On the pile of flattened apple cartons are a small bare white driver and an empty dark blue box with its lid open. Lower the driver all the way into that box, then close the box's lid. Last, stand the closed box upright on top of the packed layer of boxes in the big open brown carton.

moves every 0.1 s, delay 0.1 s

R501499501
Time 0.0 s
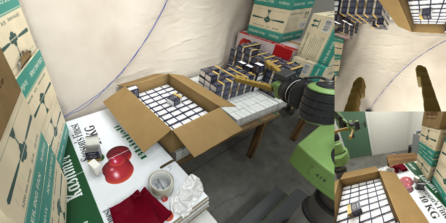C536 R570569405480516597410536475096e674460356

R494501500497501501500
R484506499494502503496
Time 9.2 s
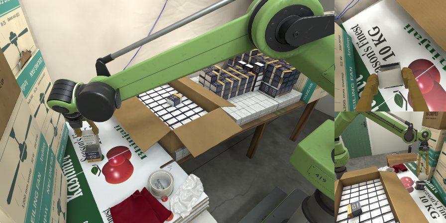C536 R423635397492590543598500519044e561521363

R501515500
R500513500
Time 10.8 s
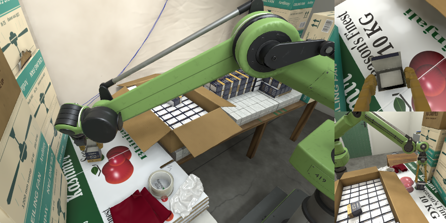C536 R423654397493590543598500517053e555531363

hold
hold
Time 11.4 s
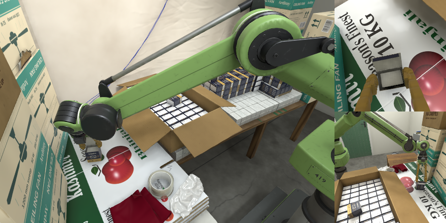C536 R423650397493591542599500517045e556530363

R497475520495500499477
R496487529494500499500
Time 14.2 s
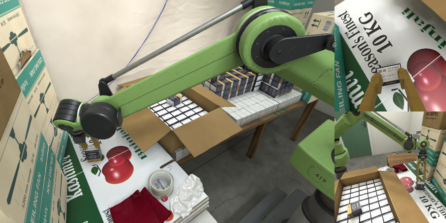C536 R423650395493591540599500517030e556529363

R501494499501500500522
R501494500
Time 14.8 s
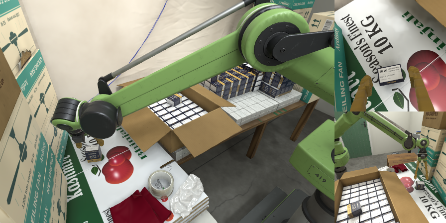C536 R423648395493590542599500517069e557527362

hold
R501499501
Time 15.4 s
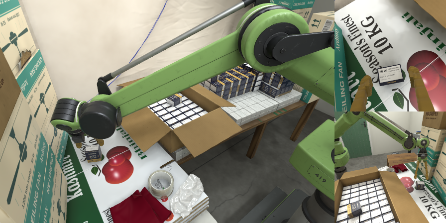C536 R423648395493590543599500516069e557528362

R499519505
R500518503
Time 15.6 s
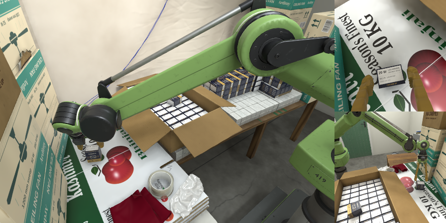C536 R423652396494590543599500516064e556530362

R501516502
R501514502
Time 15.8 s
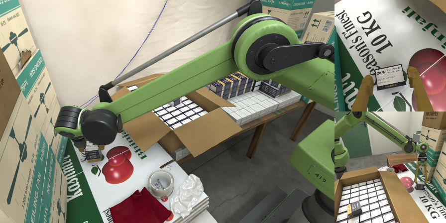C536 R423656396494590543599500516064e555533362

R501507502
R500502501
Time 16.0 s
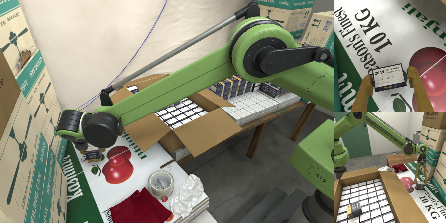C536 R423659396494590543599500516064e554534363

hold
R500499501500500501487
hold
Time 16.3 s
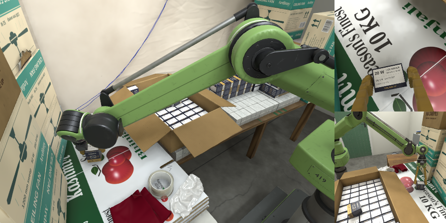C536 R423659397494590543599500516064e553535363

hold
R501499500
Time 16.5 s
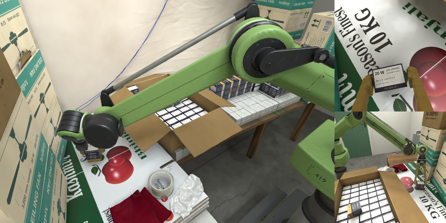C536 R423659397493590543599500516061e554535363

hold
hold
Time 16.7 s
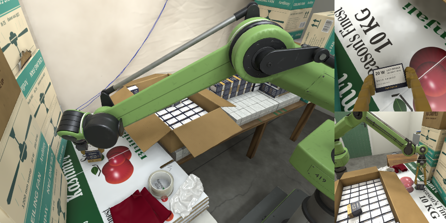C536 R423659397493590543599500516056e554534363

hold
hold
R501488501
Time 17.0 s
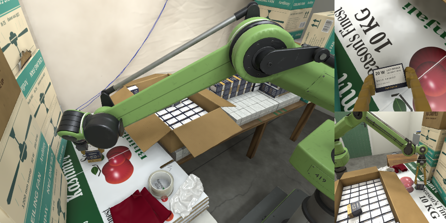C536 R423659397493590543599500516055e554534363

R503475503
R510462506
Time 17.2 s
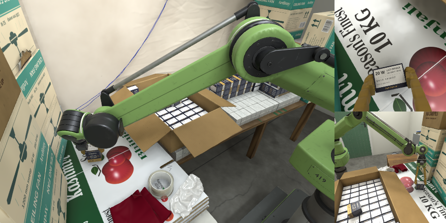C536 R423658397493590543599500516055e554533363

R516456511
R524455515500499500500
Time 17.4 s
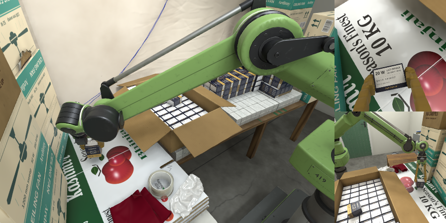C536 R424653397493590543599500516055e557528363

R529458519500497499500
R534464522500495499500
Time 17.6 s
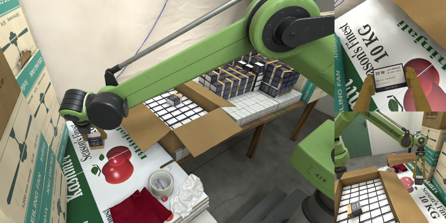C536 R429641401492590543599501516055e562519364

R537468524500495500500
R539470525500494500500
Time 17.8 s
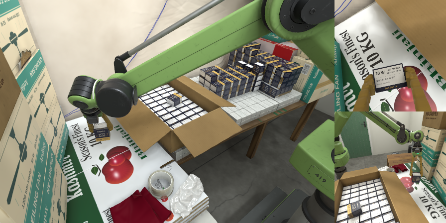C536 R436633405491590542598500520055e569510366

R539472525501494499500
R540476526501493499500
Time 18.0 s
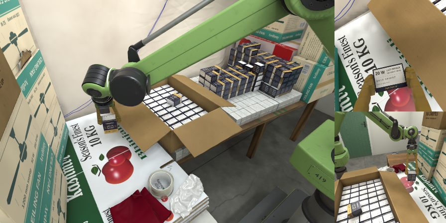C536 R444627410489590542597501524055e576501368

R542479527500493500500
R544483528500493500500
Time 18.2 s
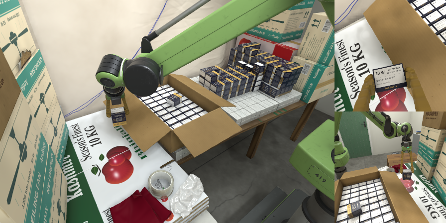C536 R452622416487590542596500529055e584494370

R544488529500492500500
R545494529500491499500
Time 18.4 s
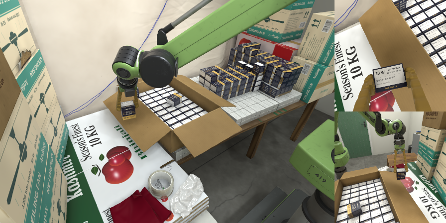C536 R462618422484590541594501535055e592487372

R546497530501492499500
R546500529501492500500
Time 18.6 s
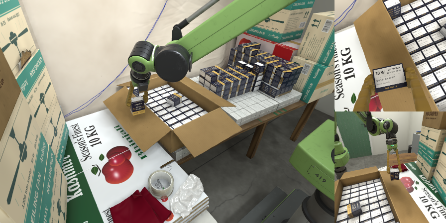C536 R471617428482590539591501541055e599483374

R545502529500492500500
R544507528500491499500
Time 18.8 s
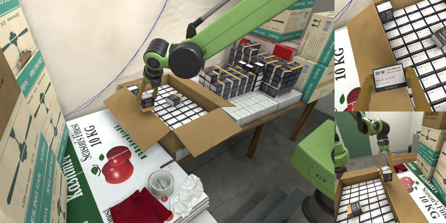C536 R478617433480590539589500545055e605479376

R541514527500492499500
R536523523500495499500
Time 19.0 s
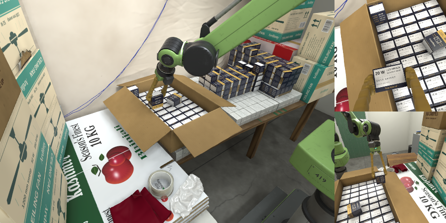C536 R488618439477590537586501551055e610477378

R529530519
R519529512
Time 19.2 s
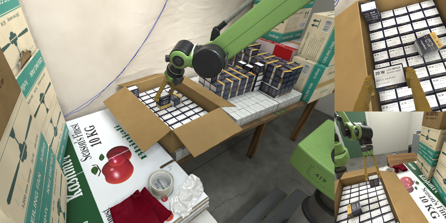C536 R498623445475590536583501556055e612476381

R513523508
R507512503
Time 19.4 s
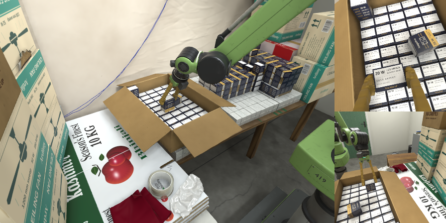C536 R502630448475590536583500556055e610478384

hold
hold
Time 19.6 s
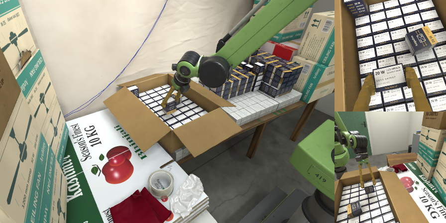C536 R503633449475590536583500556055e608479385

hold
R501505501
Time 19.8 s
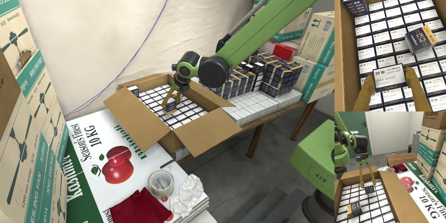C536 R504633449476590536583500556055e608479385

R501511501
R500513501
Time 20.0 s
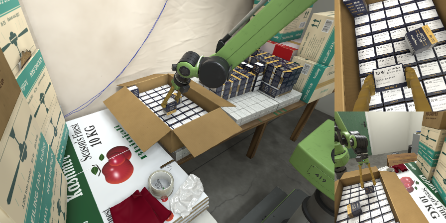C536 R504634449476590536583500556055e608480386

R501511501
R501508501
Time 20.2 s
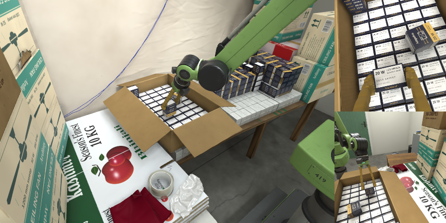C536 R503636449476590536583500556055e606481386

R501505501
R501503500
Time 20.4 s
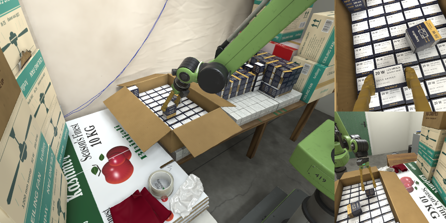C536 R503639449476590536583500556055e604482387

R500502500500500500510
R500500500500500500507
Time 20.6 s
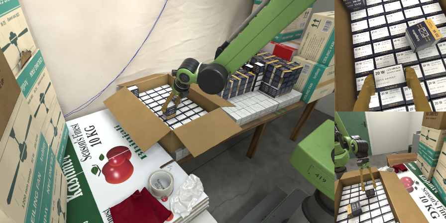C536 R504640449476590536583500556055e604483387

R501499501
hold
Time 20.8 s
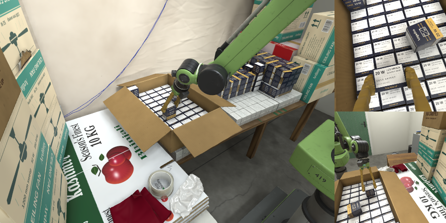C536 R503640449476590536583500556056e603483387

hold
hold
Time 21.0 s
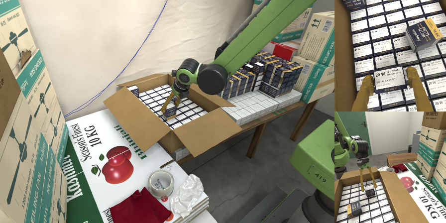C536 R504640449476590536583500556063e604483387

hold
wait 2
R502488499500500500509
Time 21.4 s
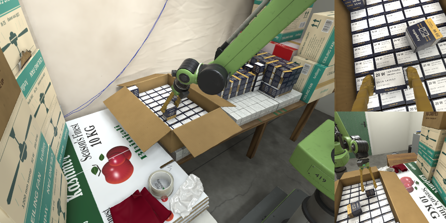C536 R504640449476590536583500556063e604483388

R503476496500500500517
R507465492
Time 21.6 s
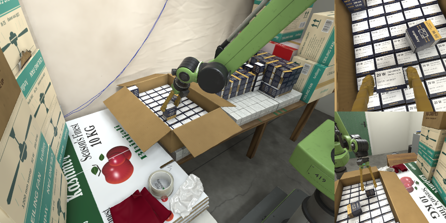C536 R504637449476590536583500556063e605482387

R508459490500500501520
R510453486
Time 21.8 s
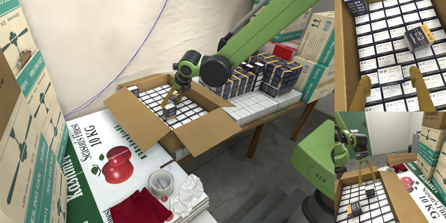C536 R505629447476590536583500556078e610478384

R512453484500500500507
R510461487
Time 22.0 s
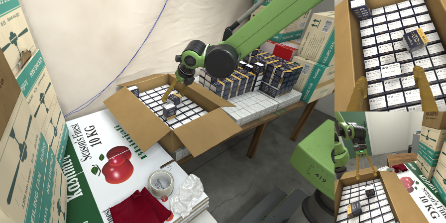C536 R507619443476590536583500556087e618473379

R508471491
R504485496
